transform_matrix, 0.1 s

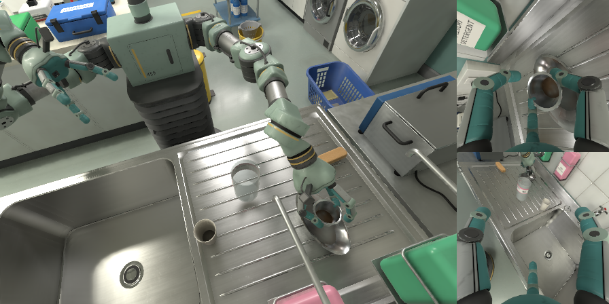R 436 -163 290, 62 57 -54, 60 -79 -13, 142, tips 0 -82 147, 71 41 147, -71 41 147. L 840 318 101, 69 28 -66, 9 -95 -31, 58, tips 0 40 146, 27 -15 145, -34 -20 147. Camera 940 72 626, -56 10 -82, 30 95 -9
right matrix: 0.501 0.603 0.620 0.436 0.246 -0.787 0.566 -0.163 0.829 -0.131 -0.543 0.290; gripper: 0.142; thumb: 0.000 -0.082 0.147; index: 0.071 0.041 0.147; middle: -0.071 0.041 0.147
left matrix: 0.716 0.086 0.693 0.840 -0.159 -0.946 0.282 0.318 0.679 -0.312 -0.664 0.101; gripper: 0.058; thumb: 0.000 0.040 0.146; index: 0.027 -0.015 0.145; middle: -0.034 -0.020 0.147

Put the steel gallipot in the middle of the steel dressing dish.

right matrix: 0.501 0.603 0.621 0.436 0.247 -0.787 0.566 -0.163 0.830 -0.130 -0.543 0.290
left matrix: 0.725 0.064 0.685 0.838 -0.185 -0.941 0.283 0.317 0.663 -0.332 -0.671 0.079; gripper: 0.043; thumb: 0.000 0.034 0.145; middle: -0.028 -0.013 0.145
